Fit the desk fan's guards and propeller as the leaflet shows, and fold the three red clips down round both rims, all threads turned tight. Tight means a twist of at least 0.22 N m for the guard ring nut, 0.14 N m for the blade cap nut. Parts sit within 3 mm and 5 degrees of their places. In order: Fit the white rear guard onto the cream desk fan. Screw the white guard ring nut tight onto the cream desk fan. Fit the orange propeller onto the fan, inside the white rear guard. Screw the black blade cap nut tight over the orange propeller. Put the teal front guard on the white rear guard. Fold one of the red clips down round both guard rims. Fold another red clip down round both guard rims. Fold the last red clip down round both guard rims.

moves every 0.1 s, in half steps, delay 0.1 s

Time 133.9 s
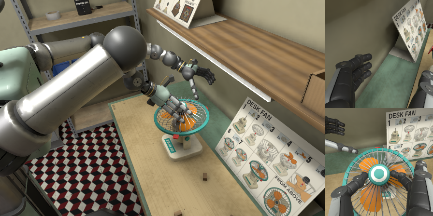C538 R504647441570569519529498404053t500464644i523590640m500535646r477587641e473552372 L539657492578550463445529422108t500602628i523475646m500476647r477475647e407598512

R499460492t500488500m500513500r500512491 L445492514504500504500
R500464468506496500500t500488500i500507494m500510500 L470496502
R502476442512490503500t500488500i500507494m500509500r500504497 L490498497t500501500
R504494416518484505500t500488500i500507494m500510500r500504496e531486374
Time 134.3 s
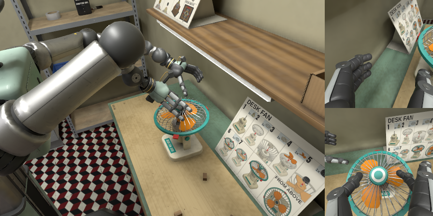C538 R504641438569569521530499404082t500450645i523596635m500550646r477599633e473548367 L527656497577553464444529423104t500597632i523475646m500476647r477475647e396595519

R503506402522482506500t500488500i500507494m500510500r500503497e529496344 Le508496495
R499512402524480506500i500504496e527522321
R496516414524480506500t500495500m500504500e518550311
R498522420522482506500e500572305
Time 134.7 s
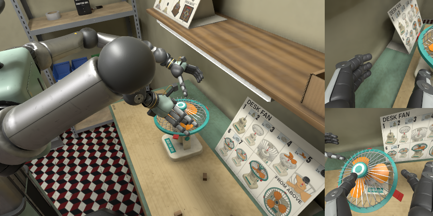C538 R505642420562567540542515410106t500438645i523602630m500561646r477602630e480548334 L527656496577553464443529423105t500598631i523475646m500476647r477475647e397594519

R502526422522482506500e476592306
R504536420524482506500e452606312
R504546418524480506500
R503550434520482505500
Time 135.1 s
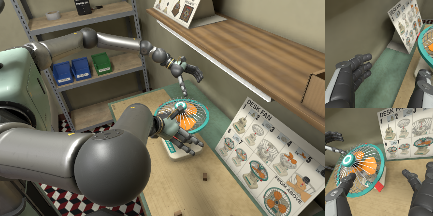C538 R504649403552563558552531420110t500435645i523602629m500563646r477602629e476566293 L527656497577553464443529423105t500598631i523475646m500476647r477475647e397594519

R503548460514488503500e460568437
R501536484508494501500e482544471
R498514496
hold
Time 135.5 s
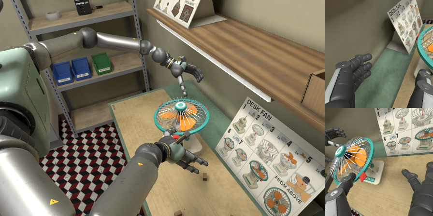C538 R505658393545558569557541429110t500435645i523603629m500563646r477602629e466581275 L527656496577553464444529423105t500598631i523475646m500476647r477475647e397594519

hold
hold
hold
R500500500
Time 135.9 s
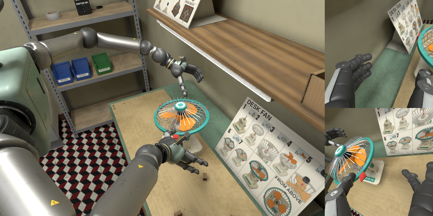C538 R505659393544557569558541429110t500435645i523603629m500563646r477602629e466582275 L527656496577553464443529423105t500598631i523475646m500476647r477475647e397594519

L498498502
hold
hold
R498514498e504512502 L496500496
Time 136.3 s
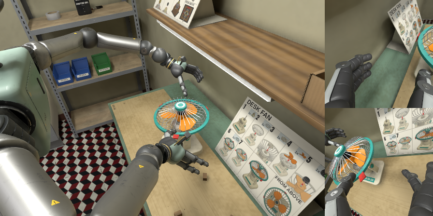C538 R505659393544557569558541429110t500435645i523603629m500563646r477602629e466582275 L527656497577553464443529423105t500598631i523475646m500476647r477475647e397594519

R498530498e506528504 L495502492
R498536500e506532506 L497504490e504506496
R498534500e505532508 L497502490
R500530500e504528504 L497504490
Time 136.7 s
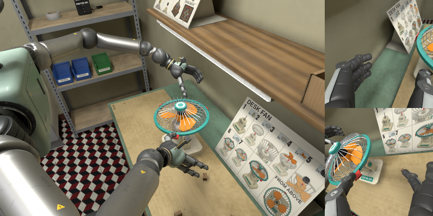C538 R505665393544557569558541429110t500435645i523603629m500563646r477602629e467586276 L527657495577553464443529423105t500598631i523475646m500476647r477475647e397595519

R498528500e504528506 L497504490
R498524504e509520513 L497502488
R499516510t500501500e515508517 L497502488
R501508512e515504517 L495502490
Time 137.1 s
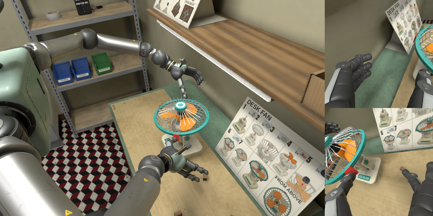C538 R505671393544557569558541429111t500435645i523603629m500563646r477602629e467592276 L527658493577553464444529423105t500598631i523475646m500476647r477475647e397595519

R503502514e513504515 L495500490
R503500516 L495500486
R503500518 L495500482t500501499
R505500516 L499502482t500503497
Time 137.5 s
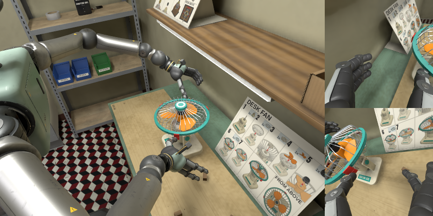C538 R505672395543557570558542430109t500437645i523603629m500563646r477602629e468593278 L526658492577553464443529423102t500596633i523475646m500476647r477475647e396595519

Lt500506495
Rt500496500 Lt500508494
hold
Rt500495500 Lt500506495
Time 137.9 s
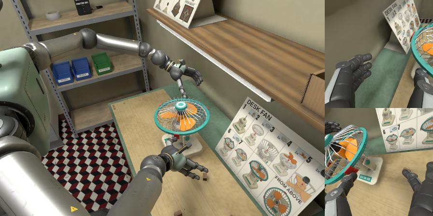C538 R505672396543556571559542431107t500438645i523603629m500563646r477602629e469593278 L526658492576553463442530424100t500594634i523475646m500476647r477475647e396595519

Rt500495500
Rt500494499 Lt500491504i500469503m500476500r500469503
R502500506 L501502492t500459510i500429488m500470500r500430488
R502500500t500494499 L506502506t500452508i500434485m500471499r500435485
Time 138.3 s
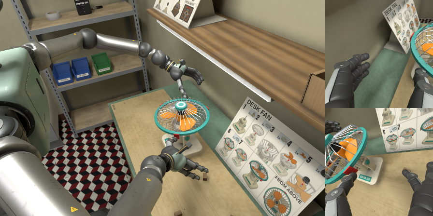C538 R505672396543556571559542431108t500437645i523603629m500563646r477602629e469593278 L525658491576553462442529424108t500590636i523459650m500465648r477458651e397595519

R497498480t500494499 L510502531t500470506m500481499
R493494457494506498500 L503498544502496500500t500498501i500482488m500486499r500485490
R497486432486510493500t500501500 L476496550508492501500t500514501i500490492m500488500r500490493
R510476413481516489500t500503500 L446494548512488501500t500515501i500495496m500488500e454480525
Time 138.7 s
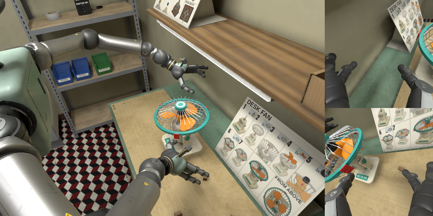C538 R506672390546558568558539428113t500432644i523603629m500563646r477602629e466592275 L527659498577554465444530423101t500557645i523402633m500438647r477404634e397596518

R527464410475522486500 L415494540518484501500t500515500i500497498m500490500r500495496
R540458413469524486500 L395494533526480504500
R550454421467524486500 L386500526530478506500
R558452422467524486500 L382498522532476506500
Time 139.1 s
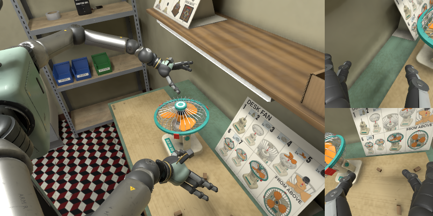C538 R513664370561563547548517414110t500435644i523603629m500563646r477602629e455589265 L508658507579560485453541422126t500574645i523398629m500426647r477399630e381591526

R556456426469522486500 L382498518531476508500r500498498
R549460429475520488500 L385496516531476510500
R536468442482516493500 L382494518529476510500e431488505
R521480459488510497500 L384492520529478508500e436486501
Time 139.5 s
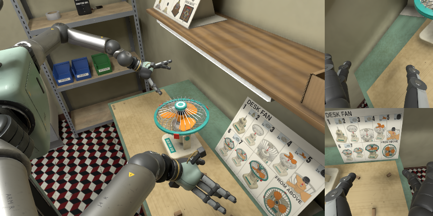C538 R525655354573564524535495407110t500435644i523603629m500563646r477602629e454586264 L482657511575565513464557426126t500576645i523398629m500426647r477399631e361588529

R510490479e506490502 L390492526527480508500
L401490533522482508500
R500498500 L429490537516488507500
L456490533510492505500
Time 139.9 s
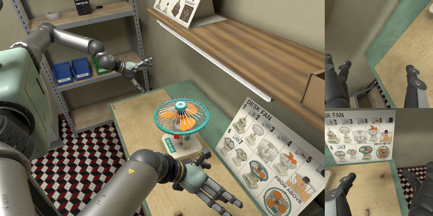C538 R527654350574564520533492406110t500435644i523603629m500563646r477602629e453584264 L459655517568564535471568433126t500576645i523398630m500426647r477399631e345587529

L481494519
L494498506
hold
hold
